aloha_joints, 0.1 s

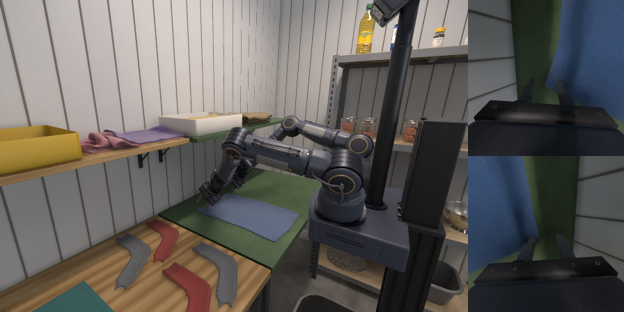R joints 1 78 12 65 -101 26 -8, 715 -92 36, 61 0 -79, 79 0 61, 44. L joints 10 75 19 71 -111 28 -6, 703 143 35, 61 0 -79, -79 -1 -61, 44. Torso joints 590. Base. Camera -36 909 585, 55 -79 -27, -82 -58 1
[0.180, 1.312, 0.326, 1.244, -1.931, 0.480, -0.112, 0.40, 0.016, 1.364, 0.212, 1.142, -1.762, 0.456, -0.133, 0.40, 0.590, 0.000, 0.000, 0.000]

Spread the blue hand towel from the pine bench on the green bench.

[0.166, 1.344, 0.320, 1.161, -1.874, 0.465, -0.183, 0.40, 0.014, 1.388, 0.218, 1.084, -1.727, 0.456, -0.185, 0.40, 0.590, 0.000, 0.000, 0.000]
